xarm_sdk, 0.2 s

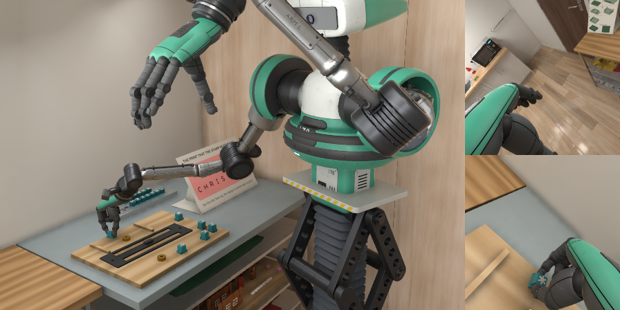R 446 -539 42, 0 0 -100, 48 -88 0, 4, tips 15 32 124, 16 59 125, 7 44 67, -10 40 59, -21 40 53. L 562 248 575, 0 0 -100, -100 0 0, 96, tips 15 12 123, 21 -106 124, 4 -106 125, -13 -107 122, -28 -104 102. Base. Camera 875 902 728, -51 -81 -29, -84 54 -3
right.set_servo_cartesian([446.0, -539.4, 42.2, -179.7, 0.1, 28.5])
right.set_gripper_position(40)
right.move_thumb(15.0, 31.9, 124.1)
right.move_index(15.6, 59.2, 125.4)
right.move_middle(6.5, 43.6, 66.8)
right.move_ring(-9.7, 40.2, 58.8)
right.move_little(-21.3, 40.3, 53.3)
left.set_servo_cartesian([561.8, 247.9, 574.6, 179.9, -0.2, -90.0])
left.set_gripper_position(850)
left.move_thumb(15.1, 12.0, 123.1)
left.move_index(21.1, -105.7, 124.2)
left.move_middle(4.0, -106.2, 125.3)
left.move_ring(-12.5, -106.9, 121.5)
left.move_little(-28.1, -104.4, 102.2)
base.move(0.0, 0.0, 0.0)

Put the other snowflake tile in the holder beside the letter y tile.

right.set_servo_cartesian([443.2, -545.4, 71.8, -179.8, 0.1, 28.2])
right.set_gripper_position(0)
right.move_thumb(16.9, 48.5, 118.9)
right.move_index(18.5, 42.3, 118.7)
right.move_middle(6.6, 43.6, 64.0)
right.move_ring(-9.8, 40.7, 57.6)
right.move_little(-21.2, 41.2, 52.1)
left.set_servo_cartesian([561.8, 248.1, 574.6, 179.9, -0.2, -90.0])
